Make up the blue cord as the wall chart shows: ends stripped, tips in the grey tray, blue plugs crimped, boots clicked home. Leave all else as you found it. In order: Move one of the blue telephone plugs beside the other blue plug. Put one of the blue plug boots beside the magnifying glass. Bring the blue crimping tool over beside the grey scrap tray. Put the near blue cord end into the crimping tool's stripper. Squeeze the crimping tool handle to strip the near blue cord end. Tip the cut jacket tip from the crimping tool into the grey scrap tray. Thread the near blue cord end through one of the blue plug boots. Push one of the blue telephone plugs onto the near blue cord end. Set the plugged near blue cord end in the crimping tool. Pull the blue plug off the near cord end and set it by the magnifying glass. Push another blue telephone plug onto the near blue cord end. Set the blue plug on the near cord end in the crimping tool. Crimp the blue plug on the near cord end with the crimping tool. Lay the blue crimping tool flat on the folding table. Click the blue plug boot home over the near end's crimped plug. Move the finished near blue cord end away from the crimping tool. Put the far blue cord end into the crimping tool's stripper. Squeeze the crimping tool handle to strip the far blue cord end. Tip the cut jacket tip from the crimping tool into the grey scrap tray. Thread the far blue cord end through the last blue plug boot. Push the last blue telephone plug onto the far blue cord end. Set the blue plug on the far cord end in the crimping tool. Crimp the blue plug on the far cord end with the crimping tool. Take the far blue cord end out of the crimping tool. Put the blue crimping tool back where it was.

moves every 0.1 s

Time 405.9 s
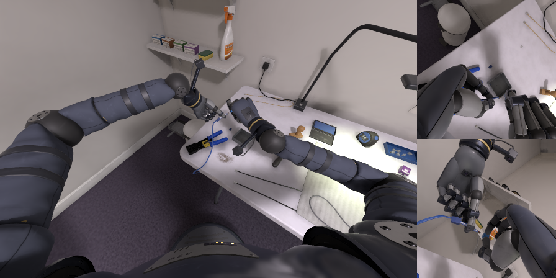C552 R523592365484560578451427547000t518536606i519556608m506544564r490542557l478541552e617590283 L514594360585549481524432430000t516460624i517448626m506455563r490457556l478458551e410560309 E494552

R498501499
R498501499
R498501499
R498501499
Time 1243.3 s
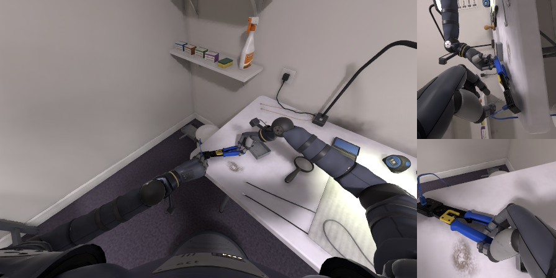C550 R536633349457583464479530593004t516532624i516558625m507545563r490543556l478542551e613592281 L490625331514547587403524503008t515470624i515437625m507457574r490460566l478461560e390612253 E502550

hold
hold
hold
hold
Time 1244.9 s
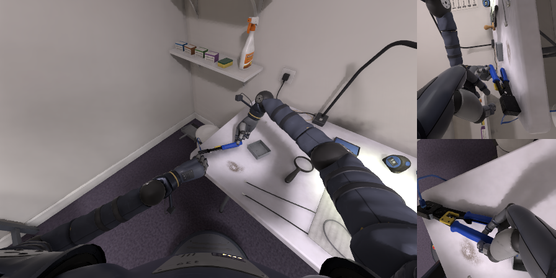C550 R534628359466554423486578560004t516532624i516559626m507545563r490543556l478542551e587582307 L490625331514547587403524502008t515470624i515437625m507457574r490460566l478461560e390612253 E502550

hold
hold
hold
hold
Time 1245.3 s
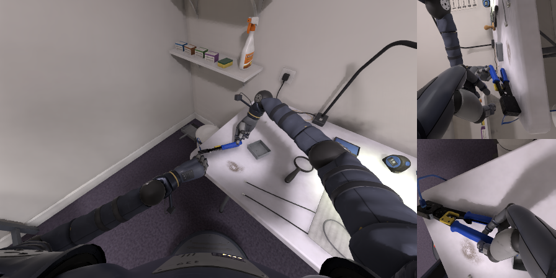C550 R534628359466553423487579560004t516532624i516559626m507545563r490543556l478542551e585582308 L490625331514547587403524503008t515470624i515437625m507457574r490460566l478461560e390612253 E502550

hold
hold
hold
hold
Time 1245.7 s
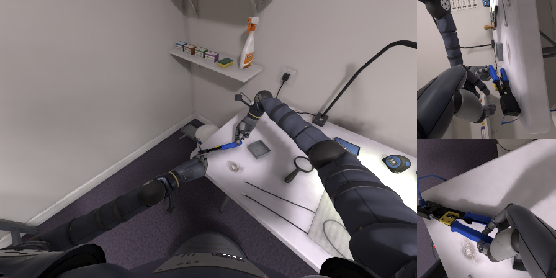C550 R534628359466553423487579560004t516532624i516559626m507545563r490543556l478542551e585582308 L490625331514547587403524503008t515470624i515437625m507457574r490460566l478461560e390612253 E502550

hold
hold
hold
hold
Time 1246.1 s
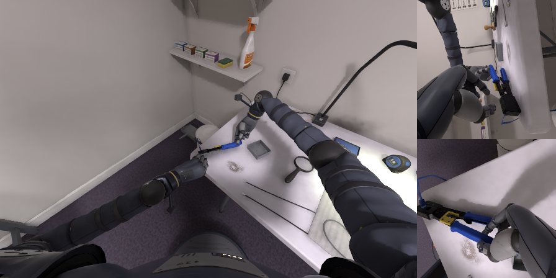C550 R534628359466553423487579560004t516532624i516559626m507545563r490543556l478542551e585582308 L490625331514547587403524503008t515470624i515437625m507457574r490460566l478461560e390612253 E502550

hold
R500499502499500500500t500514495i503483493
R500499503t500512496i503485494
R499499505499499500500t499510497i502487495
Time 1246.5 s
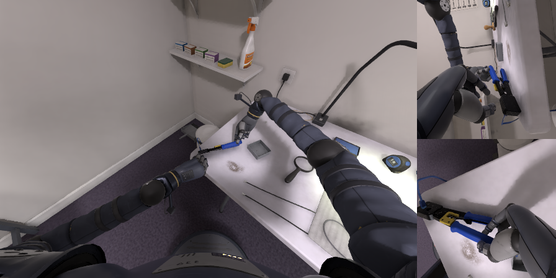C550 R534628360466553422486579559004t516532624i516559625m507545563r490543556l478542551e584581308 L490625331514547587403524503008t515470624i515437625m507457574r490460566l478461560e390612253 E502550

R499499506498500499500t499509498i502488496
R498499506t500508498i502489496
R498499506499500500500
R499500506499500500500t500508498
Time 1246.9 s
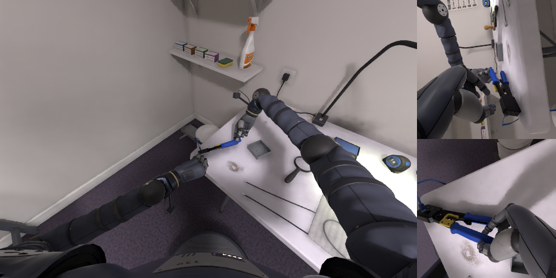C550 R533628363466551421487581557005t515532624i516559625m507545563r490543556l478542551e579579311 L490625331514547587403524503008t515470624i515437625m507457574r490460566l478461560e390612253 E502550

R499500505499500500500t500507498i501490497
R499500505499500500500
R499500504
hold
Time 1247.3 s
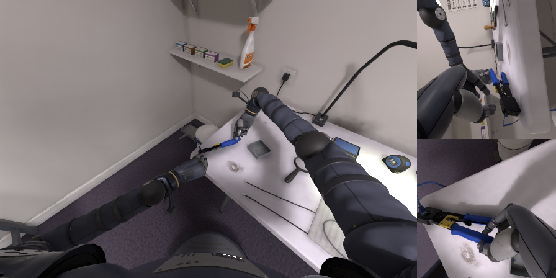C550 R533628365466550420487582556005t515532624i516559626m507545563r490543556l478542551e575577313 L490625331514547587403524503008t515470624i515437625m507457574r490460566l478461560e390612253 E502550

R500500500500500499500
Rt501506499
R500499500500500500500i502490497
hold
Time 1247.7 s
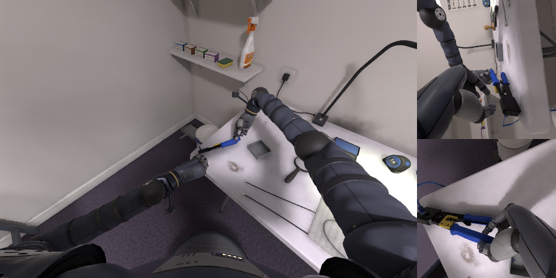C550 R533628365467550420487582556005t515532624i516559626m507545563r490543556l478542551e574577313 L490625331514547587403524503008t515470624i515437625m507457574r490460566l478461560e390612253 E502550

hold
hold
R501500496
R501500493t501505498i501491497
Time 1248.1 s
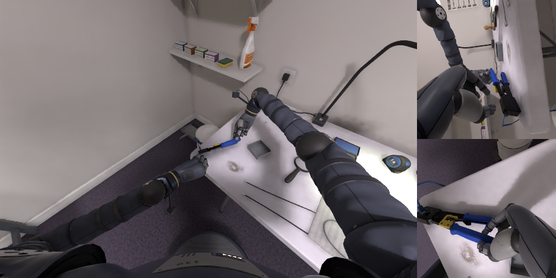C550 R533628364467550420488582556005t515532624i516559626m507545563r490543556l478542551e575578313 L490625331514547587403524503008t515470624i515437625m507457574r490460566l478461560e390612253 E502550

R502500491
R502500491t501505499i501492498m500500501l501499501
R502502492r500500501
R501503493t500505499
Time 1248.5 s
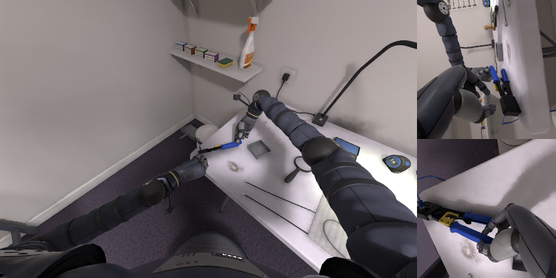C550 R534629360467550420488582556006t516531624i516559626m507545564r490543557l478541552e580581310 L490625331514547587403524503008t515470624i515437625m507457574r490460566l478461560e390612253 E502550

R501503495
R501503497i501493498m500500501
R500502499
hold
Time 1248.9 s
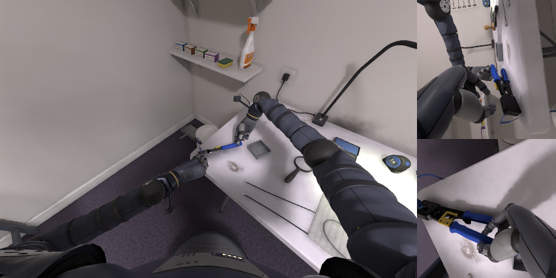C550 R534630359467550420487582556006t515530624i516558626m507545565r490543557l478541552e582582309 L490625331514547587403524503008t515470624i515437625m507457574r490460566l478461560e390612253 E502550

R499500503
R499499505
R498498506
R498498507
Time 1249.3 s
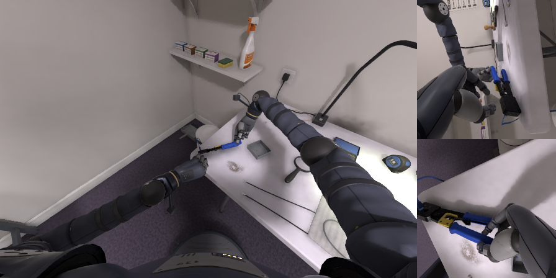C550 R533629361467550420487582556006t515530624i516558626m507545565r490543557l478541552e579581310 L490625331514547587403524503008t515470624i515437625m507457574r490460566l478461560e390612253 E502550

R498498507
R499498507
R499499506
R499500505500500500500
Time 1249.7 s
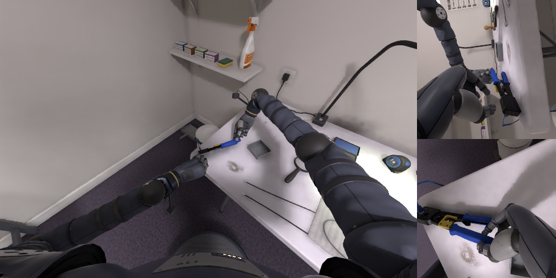C550 R533629364467550420487582556006t515530624i516558626m507545565r490543557l478541552e575578313 L490625331514547587403524503008t515470624i515437625m507457574r490460566l478461560e390612253 E502550

R499500503
hold
Rt502506499i501494498r500500501
hold
hold
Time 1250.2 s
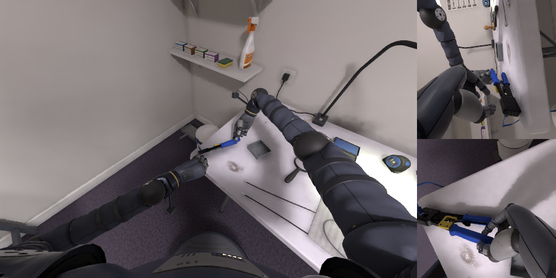C550 R533629365467550420487582556006t516531624i516559626m507545565r490542558l478541552e574578313 L490625331514547587403524503008t515470624i515437625m507457574r490460566l478461560e390612253 E502550

R501500498498505503500t502509497i501491497r500500499
R503500496496510506500m500500499
R504500495493512506500t502510497i502489496r500500498l500501499
R504500495491511505500i502489497m500500498
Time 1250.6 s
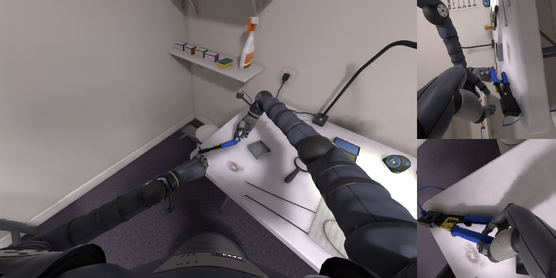C550 R533629363454542422489584552005t516531624i516558626m507545564r490542557l478541552e578581311 L490625331514547587403524503008t515470624i515437625m507457574r490460566l478461560e390612253 E502550

R502500496489510504500
R502500496488509503500
R501500497489507502500
R501500498490506501500
